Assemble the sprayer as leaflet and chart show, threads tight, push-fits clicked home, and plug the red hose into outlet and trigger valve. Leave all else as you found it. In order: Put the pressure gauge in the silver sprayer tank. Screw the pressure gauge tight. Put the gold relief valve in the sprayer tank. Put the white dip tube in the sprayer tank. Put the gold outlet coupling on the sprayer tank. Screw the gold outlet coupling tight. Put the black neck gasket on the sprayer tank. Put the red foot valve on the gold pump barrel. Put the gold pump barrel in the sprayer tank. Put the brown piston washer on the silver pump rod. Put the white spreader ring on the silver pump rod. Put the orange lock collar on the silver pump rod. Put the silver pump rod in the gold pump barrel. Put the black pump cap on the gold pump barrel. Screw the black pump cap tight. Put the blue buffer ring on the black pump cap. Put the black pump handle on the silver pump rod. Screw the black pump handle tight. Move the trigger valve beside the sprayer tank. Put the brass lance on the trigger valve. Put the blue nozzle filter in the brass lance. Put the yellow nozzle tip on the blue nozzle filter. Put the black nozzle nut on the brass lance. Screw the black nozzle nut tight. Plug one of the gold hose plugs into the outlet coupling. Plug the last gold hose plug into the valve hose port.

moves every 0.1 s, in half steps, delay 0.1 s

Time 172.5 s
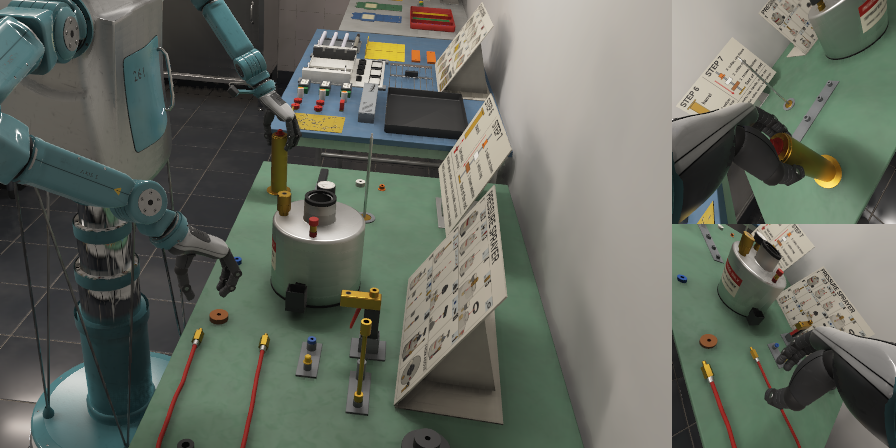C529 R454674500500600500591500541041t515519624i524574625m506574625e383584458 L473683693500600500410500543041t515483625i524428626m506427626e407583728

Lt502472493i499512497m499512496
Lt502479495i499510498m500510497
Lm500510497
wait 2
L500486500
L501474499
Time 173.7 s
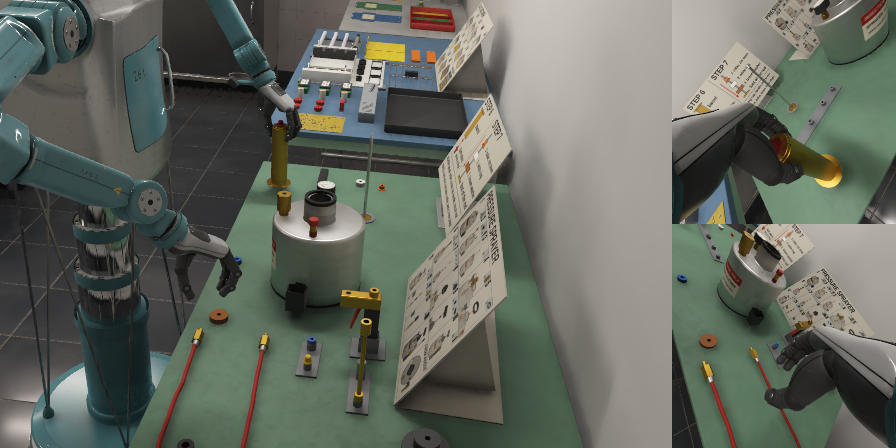C529 R454674500500600500591500541041t515519624i524574625m506574625e383584458 L472677693500600500410500543037t515480624i524428625m507428625e410574727

hold
R525500491499504504500t500497500i500504500m500504500 L502466489497504497500
R549500483497506509500t500491500i500509500m500509500 L502436480493508493500
R548504493502500510500t500486500i500514500m500514500 L503444476491510492500
R534510510509496511500t500483500i500517500m500517500 L502472472490510490500
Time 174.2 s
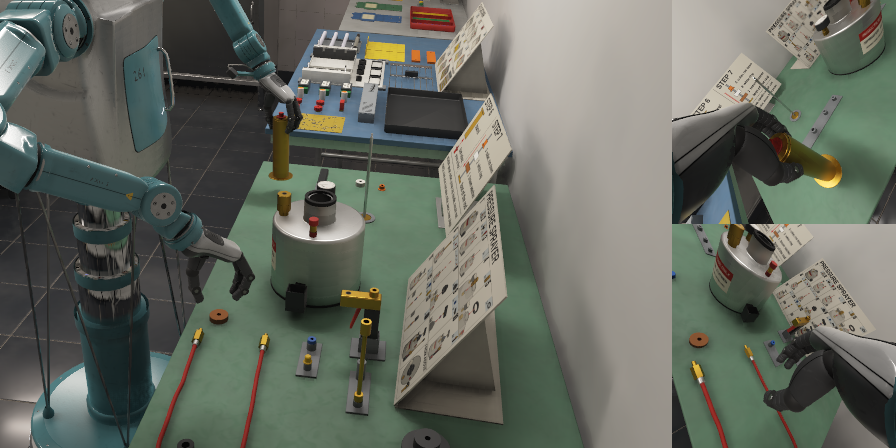C529 R461675498496600499592504539052t515514624i524580625m506580625e385589459 L473668690504600497411505546037t516480624i523428625m506428625e410569727

R529514519512494511500t500486500i500514500m500514500 L502484472488510489500
R529514519513494509500i500508500 L505484469488512489500
R527514518513494509500 L503484467490512488500
R522508523516492507500 L503484467490512488500
R516500529519488504500 L505484469487512488500
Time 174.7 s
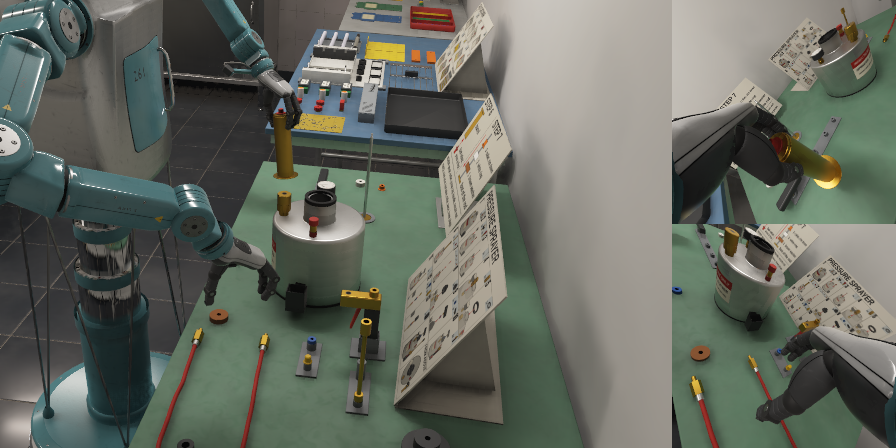C529 R468678504486599510589508545084t515497624i524596625m506596625e391601462 L474664682513598487417518554037t516480624i523428625m506428625e405572728

R514494532520488502500 L503486470488512489500
R514494532520488502500 L506484470490510488500
R512496534520488502500 L505484469490510488500
R514488543527484498500 L506480459484516485500
R519472562539476493500 L507474440477524478500t502471491
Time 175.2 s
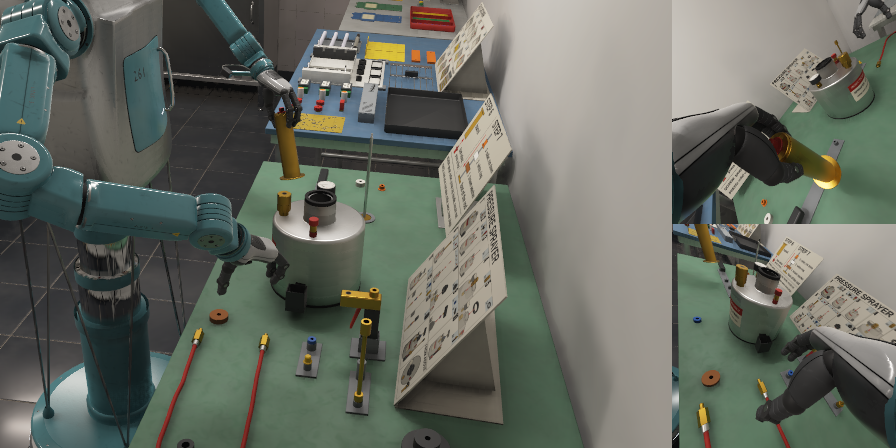C529 R471677513482595526583500556085t515497624i524597625m506596625e396608466 L476660673521594475426533559037t516480624i523428625m506428625e402577729

R524460574549470486500 L512466426472528471500
R524450574553470479500 L513464422471528470500
R521444569554472474500 L512464420469528471500
R517440560554476469500 L512466420469530474500
R517436552554480466500 L514466420467530477500
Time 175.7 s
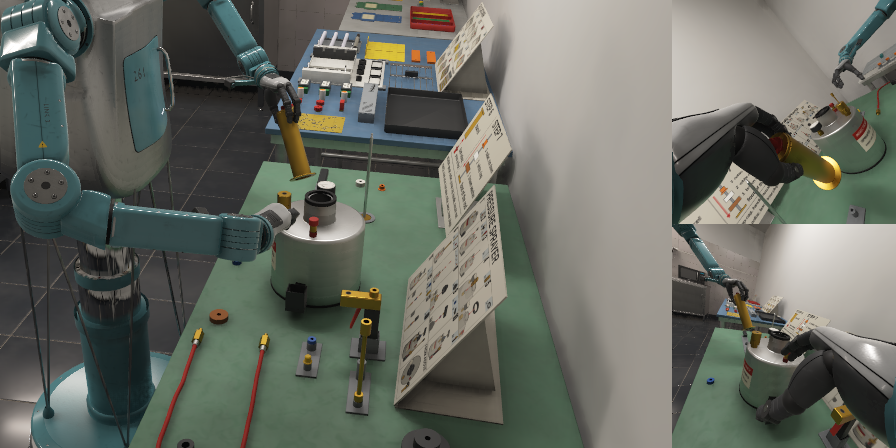C529 R477663533485577562562458566085t515497624i524597625m506596625e402621475 L479651651533577445455564562037t515480624i523428625m506428625e412582727

R516436545553484464500 L516466419463530481500
R514436538550488462500 L516466419461530486500e585532459
R512436531550492459500 L516466419459530489500e589534449
R512436522550496459500 L516466419459530491500
R510438518550500459500 L516468416459530491500
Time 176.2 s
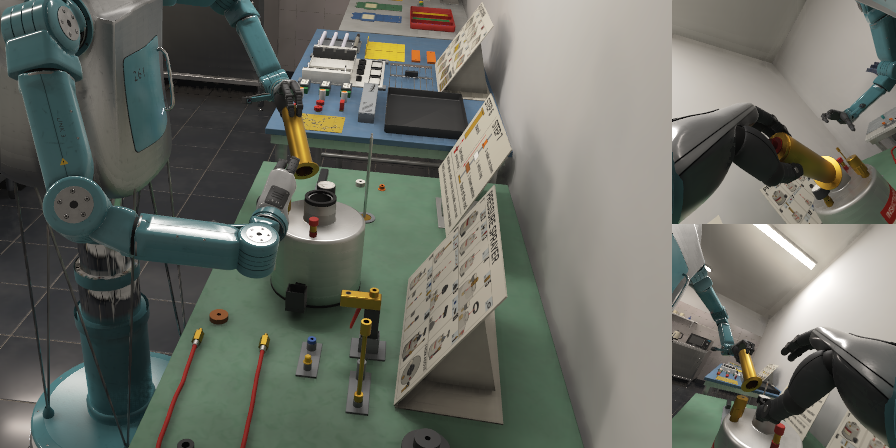C529 R481644545498542591532414541085t515497624i524596625m506597625e408633489 L483641629522548415481588544037t515480624i523428625m506428625e433590718

R507442513550502459500e524536580 L516468416459528491500
R506444508550506459500e528532584 L517468417459528491500
R504458507541506468500e523518560 L519468416459530491500
R503478503522504482500e515506528 L517468415457530493500
L512474429464524494500
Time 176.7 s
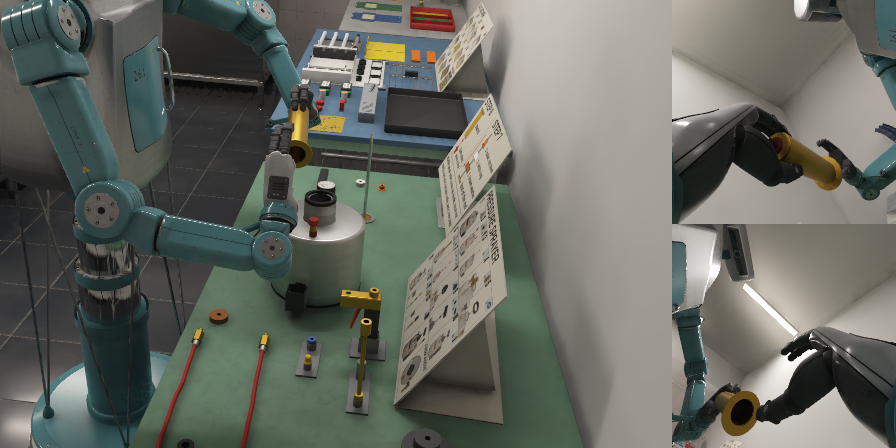C529 R484629548509501600500400501085t515497624i524596625m506597625e415640507 L487632606498512401497599512037t515480624i523428625m506428625e453603696

L506484462481512496500
hold
hold
hold
hold
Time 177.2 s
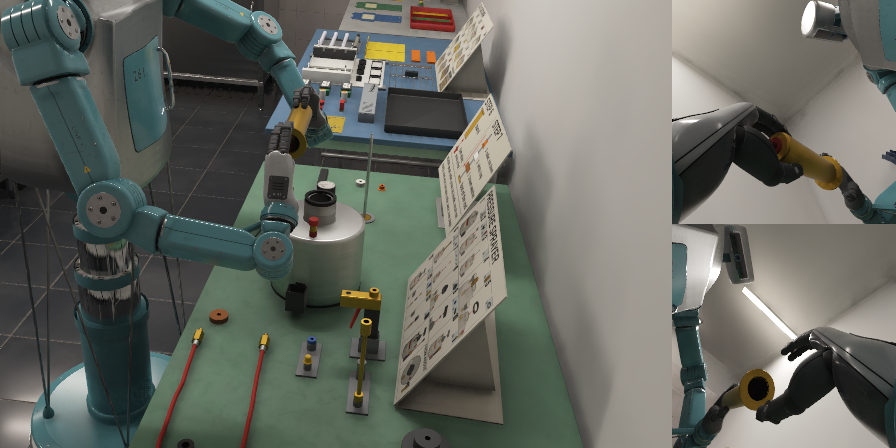C529 R484629548510500600499400500085t515497624i524596625m506597625e415641508 L488629599490500400500600500037t515480624i523428625m506428625e458609683

hold
hold
hold
R499500499
hold
hold
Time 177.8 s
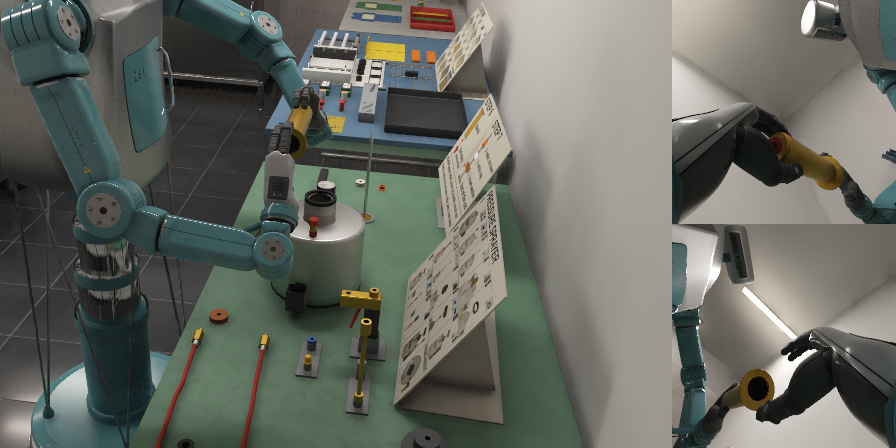C529 R484629548510500600500400500085t515497624i524596625m506597625e415641508 L488629599491500400500600500037t515480624i523428625m506428625e458609683

R504502528503500500500
R507506554
R506506561504500498500 Lt501471491m500514495
R505504554504502498500
R504504542
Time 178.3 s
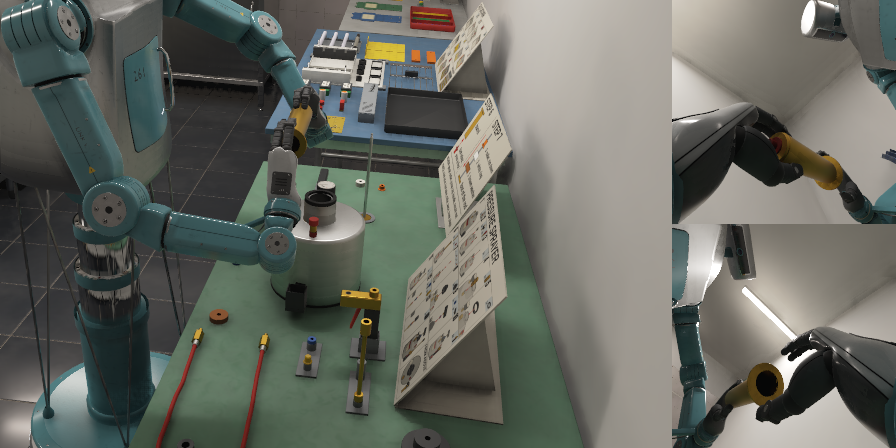C529 R485630556509498600499400498085t515497624i524596625m506597625e416642513 L488629599491500400500600500037t515480624i523428625m506428625e458609683

R502500532
R504498528
R502500527
R501500517
hold
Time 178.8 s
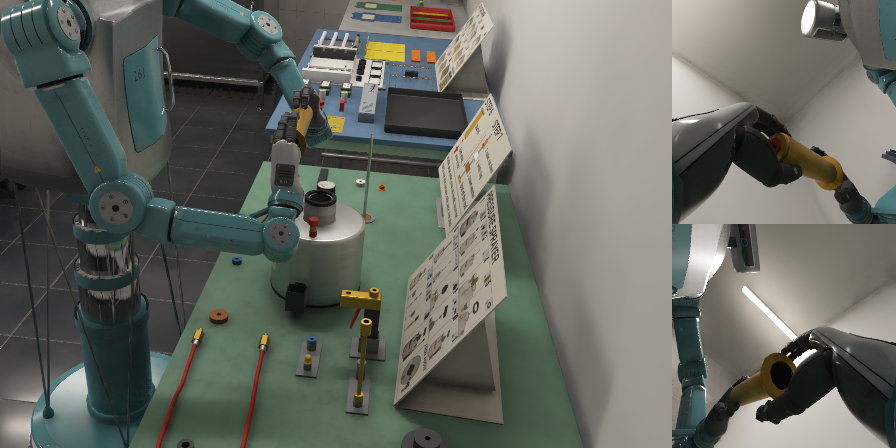C529 R486630566510497599499400497085t515497624i524596625m506597625e416643519 L488629599491500400500600500037t513480624i523429625m506428625e458609683

Lt504471492
hold
Rt500505500i500497500m500497500
Rt500507500i500494500m500495500
Rt500507500m500495500
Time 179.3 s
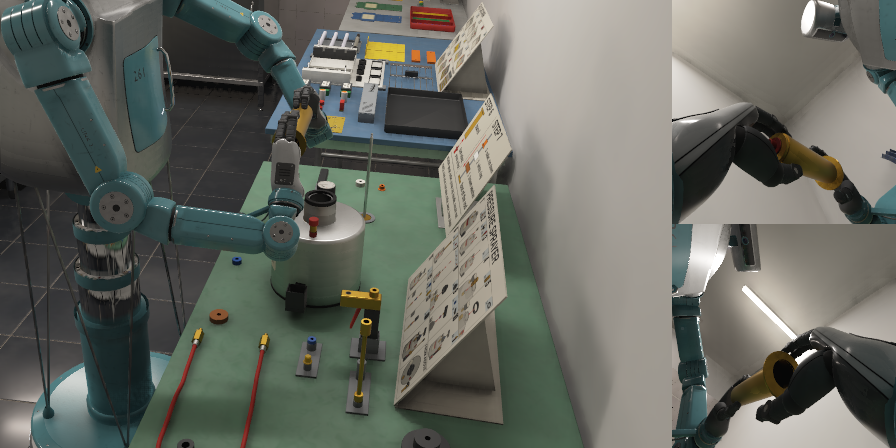C529 R486630566510497599499400497083t515498624i524596625m506596625e416644519 L488629599491500400500600500037t514480624i523429625m506428625e458609683

Rt500507500i500494500m500495500
Rt500507500i500494500m500495500
Rt500506500i500494500m500495500
Rt500505500i500495500m500495500
Rt500505500i500495500m500495500
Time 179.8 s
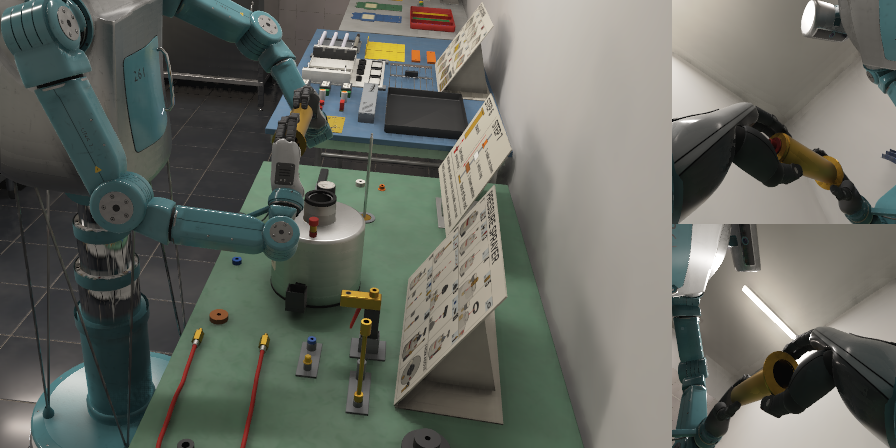C529 R486630566510497599499400497063t515509624i524586625m506588625e416644519 L488629599491500400500600500037t514480624i523429625m506428625e458609683

Ri500495500m500495500
Rt500499500i500495500m500495500
Ri500495500m500495500
Ri500495500m500495500
Ri500495500m500495500
